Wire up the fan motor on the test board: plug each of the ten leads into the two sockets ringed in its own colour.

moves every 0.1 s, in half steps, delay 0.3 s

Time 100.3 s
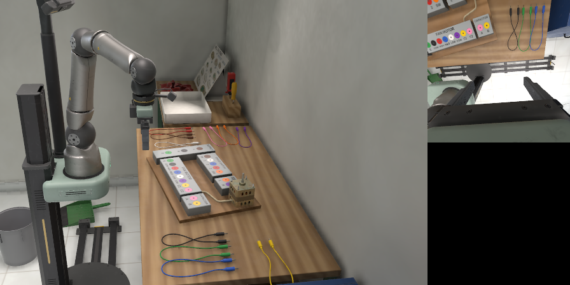C526 R452653566500600500519500402110e390591633

hold
R500494500
R500482500e500482500
R500466500e500464500
R500454500e500456500
R500450500e500458500
R500454500e500460500
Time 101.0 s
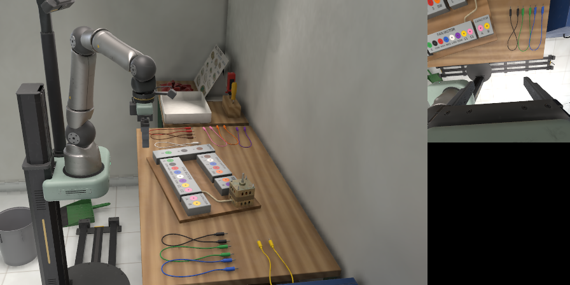C526 R452650566500600500519500402110e390590633

R500462500e500460500
R500472500e500460500
Re500474500
hold
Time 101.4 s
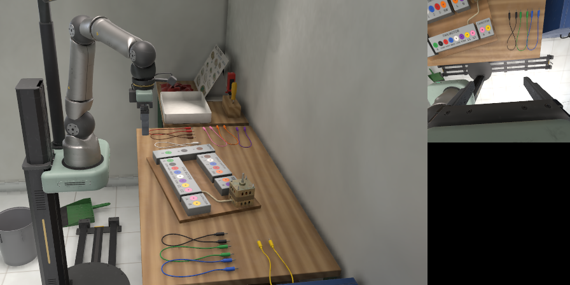C526 R452640566500600500519500402110e390580633

hold
hold
hold
hold
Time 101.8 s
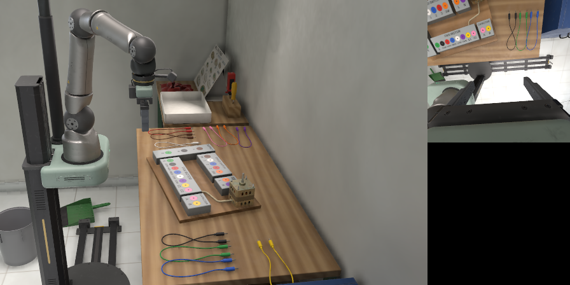C526 R452638567500600500519500402110e390575633

B500501506
B500502517
B500503530
B500503541
B500504551
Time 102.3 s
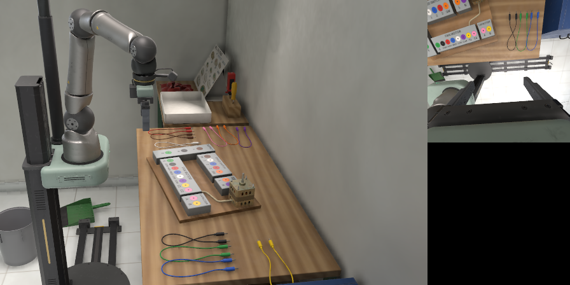C526 R453637568500600500520500402110e390575633

B501506559
B501507566
B501507571
B502507574
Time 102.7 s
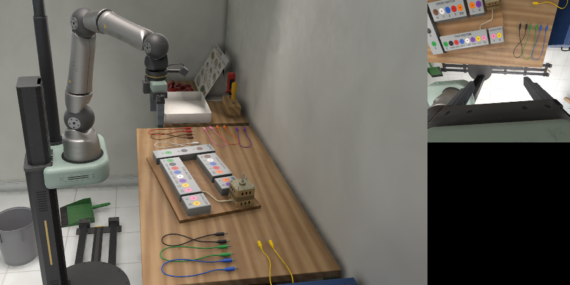C526 R461637582500600500533500406110e391575638

B502507575
B502507574
B503506571
B503505566
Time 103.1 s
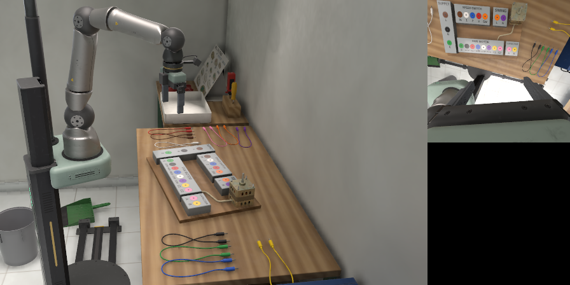C526 R472637608500600500553500415110e390575646

B503505559
B503504551
B502503541
B501502530
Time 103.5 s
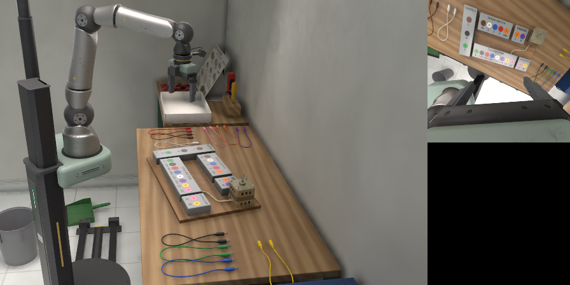C526 R477637634500600500570500429110e389575654

B501501518
hold
hold
hold
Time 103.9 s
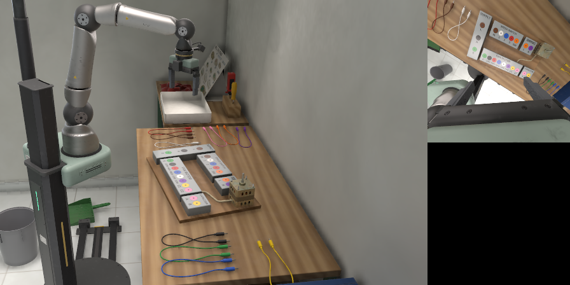C526 R477637648500600500578500437110e387575659

hold
hold
E490500
E467501
E442502
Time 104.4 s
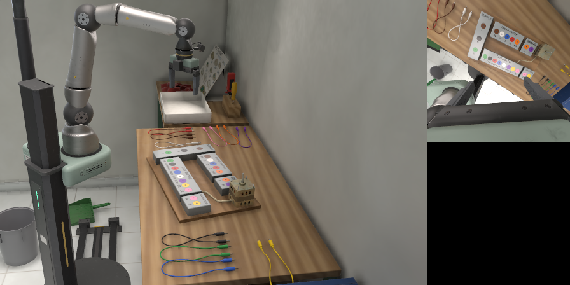C526 R477637649500600500578500438110e387575660

E429503
E439503
hold
hold
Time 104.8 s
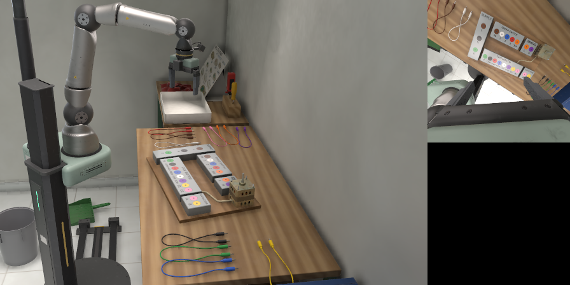C526 R477637649500600500578500438110e387575660

hold
hold
hold
hold
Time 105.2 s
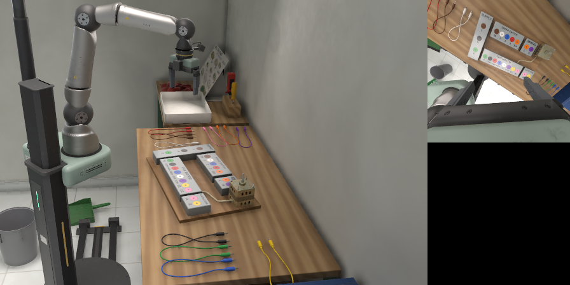C526 R477637649500600500578500438110e387575660

hold
R511508506500494498500
R524518514503486496494
R540530527503474492500
R556542538506462489489
R576556550506452487500
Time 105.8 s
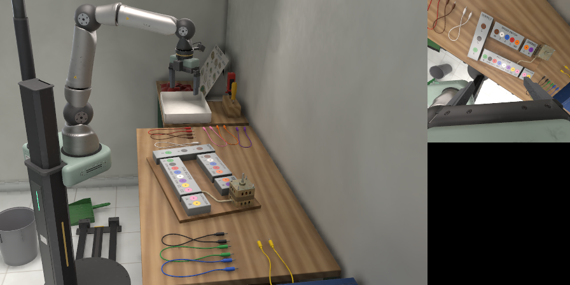C526 R478638649501600500579499439110e388575660

R591566557505444483493
R588570565504440478500
R579568571502438476494
R558564584500438476500
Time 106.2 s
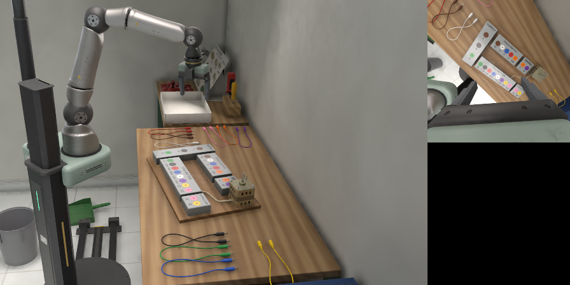C526 R491647658507600505593495463098e397577664

R538562594498438475493
R512554606497440473500
R491550616495440471494
R476542622493440470500
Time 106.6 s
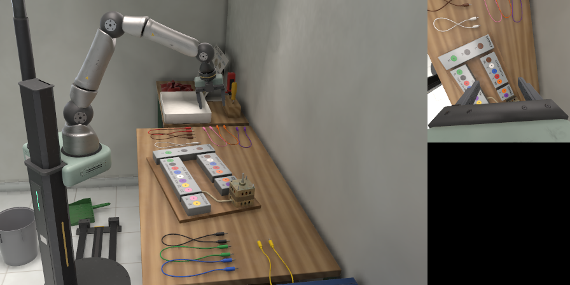C526 R507662674519597513598480509085e409582669

R468538622491442470493
R460534621489444470500
R452528619488444467493
R446524618488446467500
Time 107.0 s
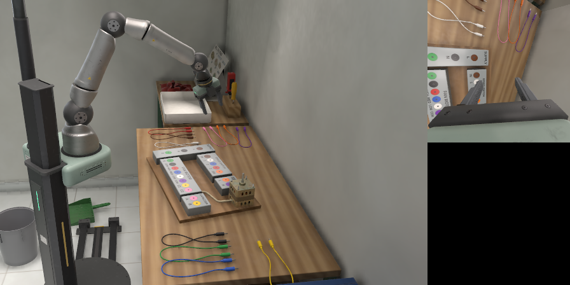C526 R507674699531593521577463551072e408582672

R441524615486446467494
R440532607482448466500
R443544593482450464493
R445562578480450464500
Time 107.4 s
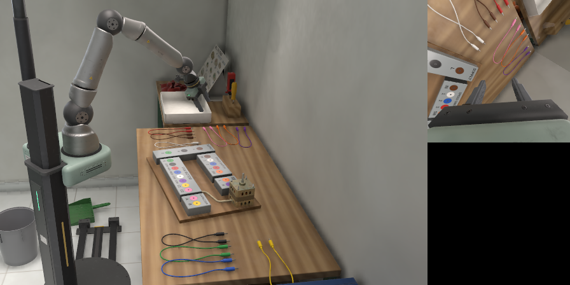C526 R497680725543586528538455581058e403581676

R450578562478452464494
R457596549476454461500e485544607
R463604536476458461495
R471596525480464466500
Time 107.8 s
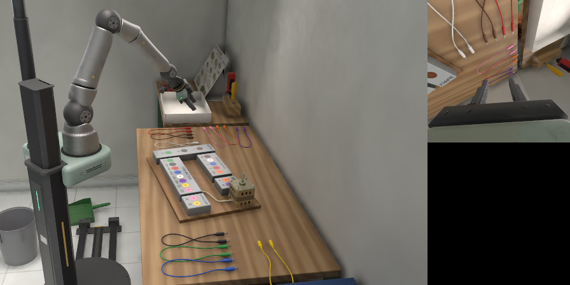C526 R484690746552578535491464593045e399583688

R476580522483470473500e475568605
R483556513487480479500e471558580
R488534510492488486500e476542553
R496516501
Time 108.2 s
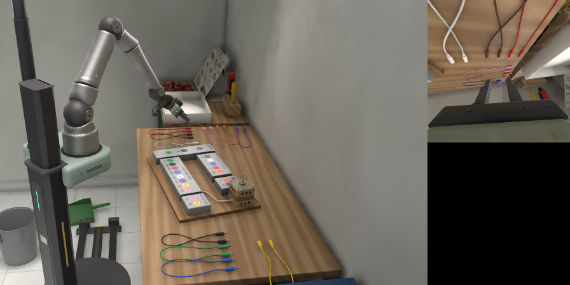C526 R475712755560568541454488588034e396595712

hold
R500500500500500500500
hold
hold
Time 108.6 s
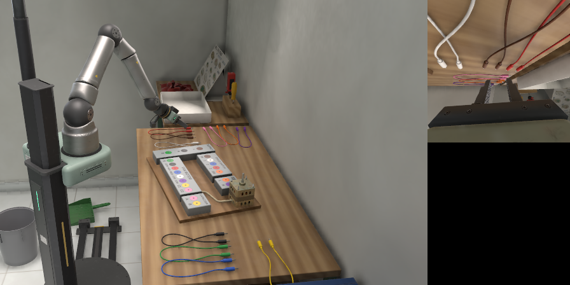C526 R473721757563564543444500583034e391604725

hold
R506510503
R511520508
R520534516
R525544521
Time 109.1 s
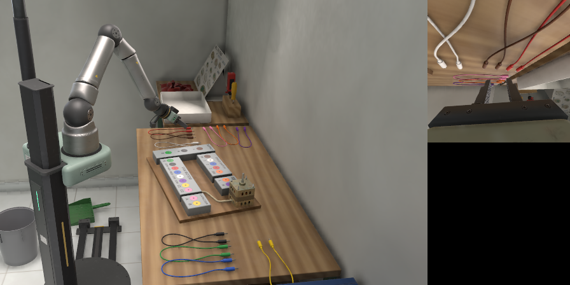C526 R473721757563564543444500583034e391604725

R523548518
R518544513
R511530508
R505516505
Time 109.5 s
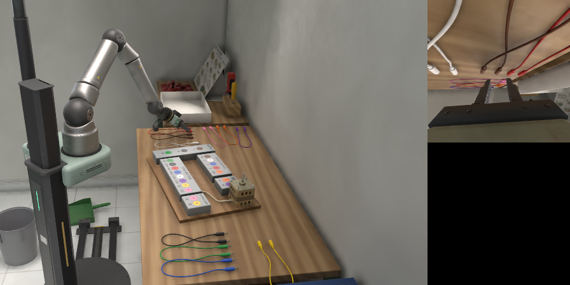C526 R477728761563564543444500583034e395611729

R502506502
hold
hold
R502502500500500500466
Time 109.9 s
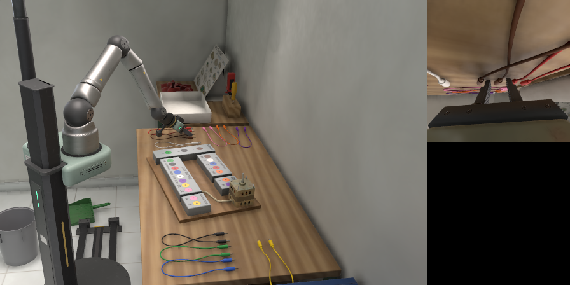C526 R479735763563564543444500583034e398618733

hold
hold
hold
hold
hold
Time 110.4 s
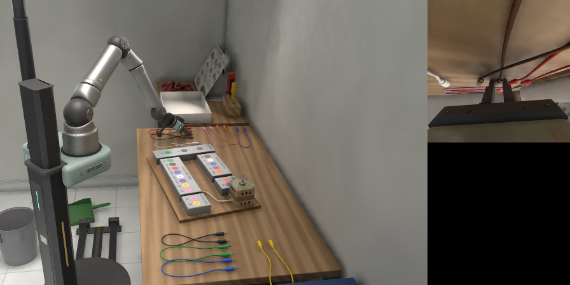C526 R480735763563564543444500583011e398618734

R500488500
R500470500
R502442498
R505416497502504502500e489430447
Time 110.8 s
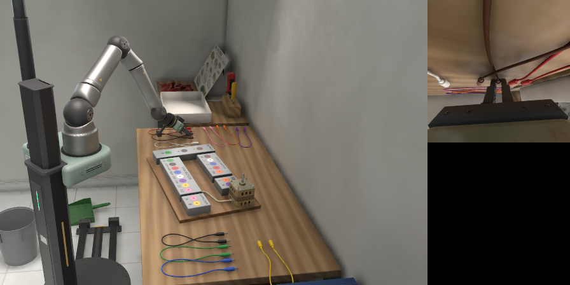C526 R480735763563564543444500583011e398618734

R507388493507510507500
R512370490514516511500
R515364486520524516500
R515364486525530521500
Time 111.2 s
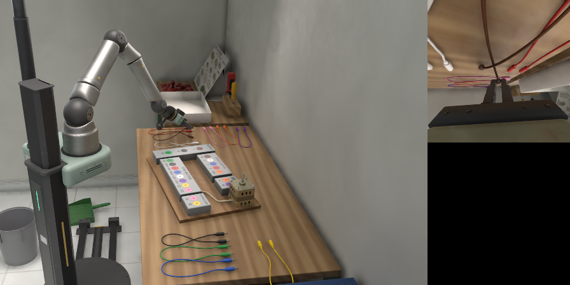C526 R480723762564564543445499584011e396608727

R515362486531534522500
R517362487533538522500
R521362487530540524500
R524364488530538524500
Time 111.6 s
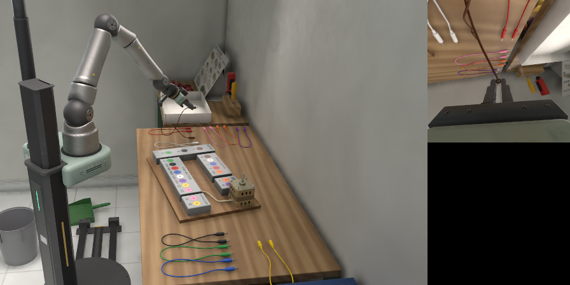C526 R483693760563566541461481590011e392589705

R535366488532538524500e478484464
R545368486533540522500e489492482
R553382487531540522500e505500497
R564400483531540522500e518508511
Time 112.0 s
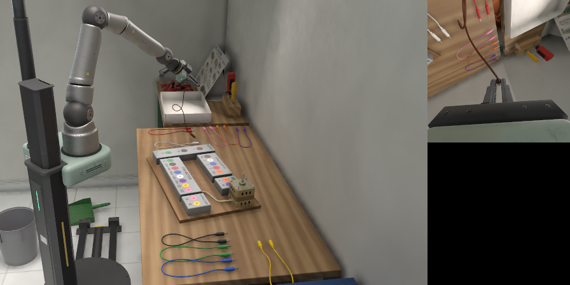C526 R487662757563567539494454589011e385580688

R569428480533540522500e528512523
R570454474533540520500
R571480464531540520500
R575498455531540520500
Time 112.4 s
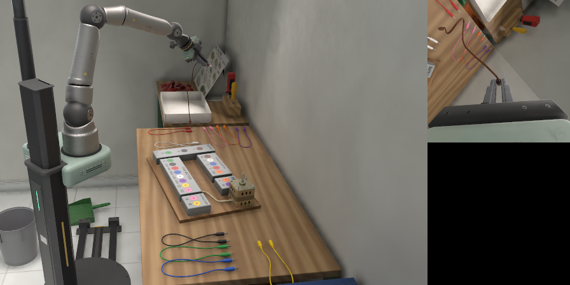C526 R499636753562569536529436571011e385580687

R579506445531542520500
R583506436531542520500
R587508424531542518500
R588508416531542518500e568532504
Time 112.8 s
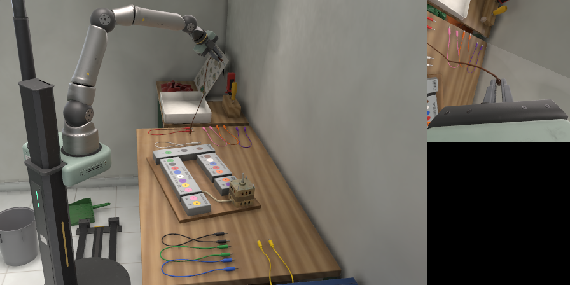C526 R515630745562571534558430541011e394583692

R578506414531540518500e567532500
R568506415531540518500
R558504415531542518500
R550504415529544517500
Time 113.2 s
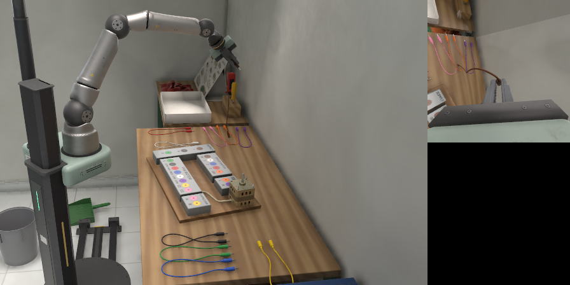C526 R534631729562572531576435501011e409590694

R540504424529542517500
R533508431530542515500
R527522440530544515500
R521540451532544516500
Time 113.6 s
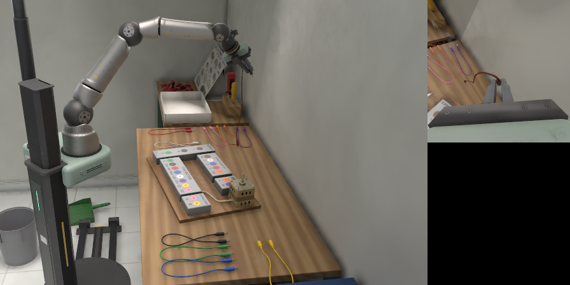C526 R547633710561574529578450462011e421595691

R515566464530542515500e517518507
R505592472528542515500e511516516
R491612482526538513500e501508518
R474620485523532510500
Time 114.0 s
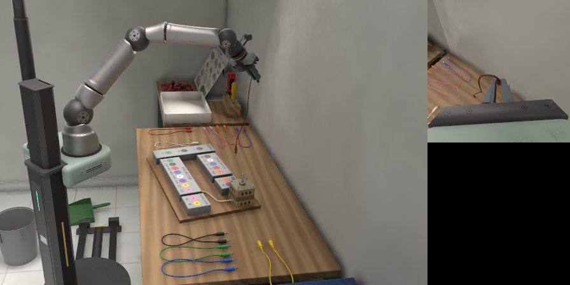C526 R553636698561575526567470432011e428599688

R456618486515522509500
R437612487509514506500
R422600482e472472489
R408590480502502502500e469468480
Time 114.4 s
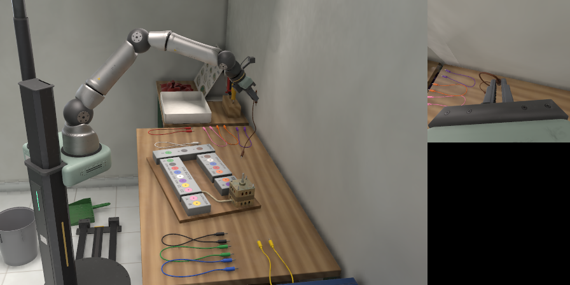C526 R552661692561576524543495410011e428601691

R398582478e467464468
R392576477e468466464
R394576477e476478475
R404578481e488492498
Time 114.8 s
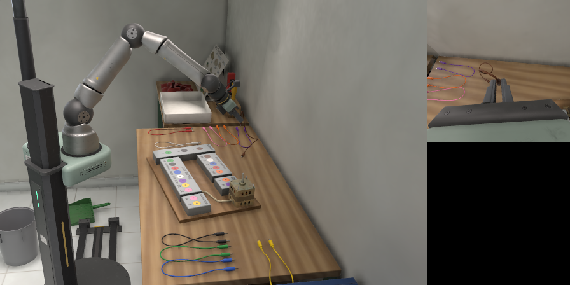C526 R535684688560576524536500407011e422595689

R424574484
R443566488
R467550492
R485532495
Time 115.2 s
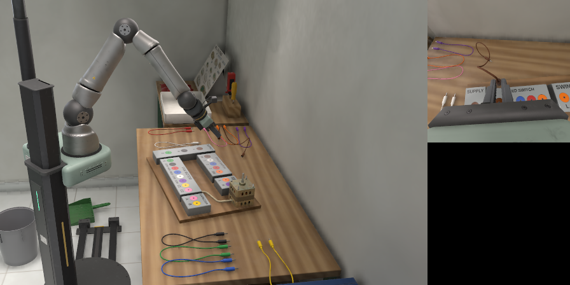C526 R515699684560576524536501407011e417590684

R494516499
hold
hold
hold
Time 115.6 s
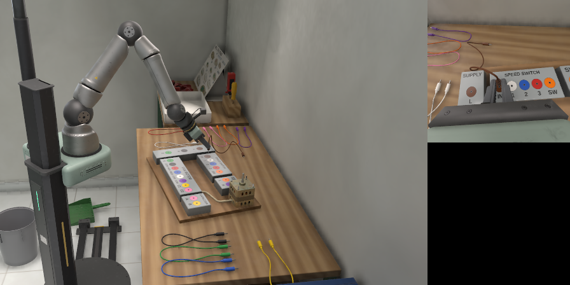C526 R504712681560577524536500407011e421594689

hold
hold
hold
hold
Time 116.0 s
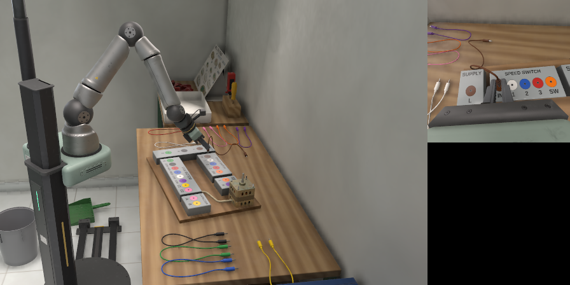C526 R504713681560577524536500407011e421594690

hold
hold
R500510500
R500522500
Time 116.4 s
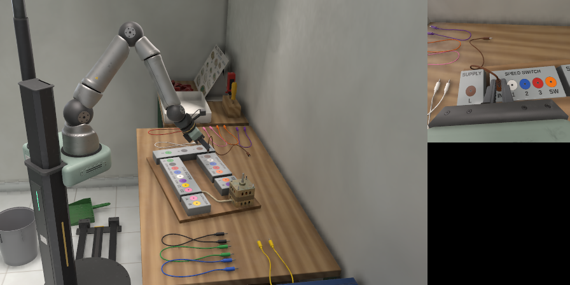C526 R504713681560577524536500407011e421594690

R500524500
R500518500
R498510500
hold
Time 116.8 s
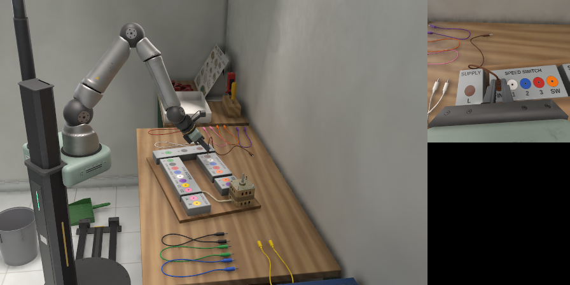C526 R504714681560577524536500407011e422596691

hold
R500502500
R498494500
R498490500
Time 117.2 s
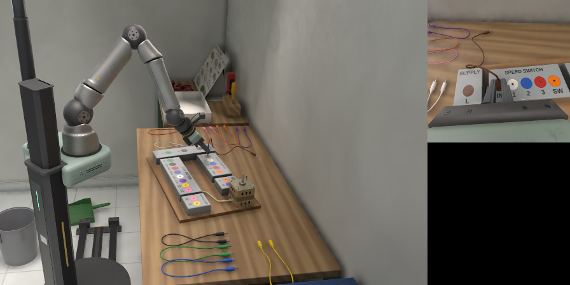C526 R504717681561576524536500407011e424598693

R494496499
R496502499
R500506500
R500508500
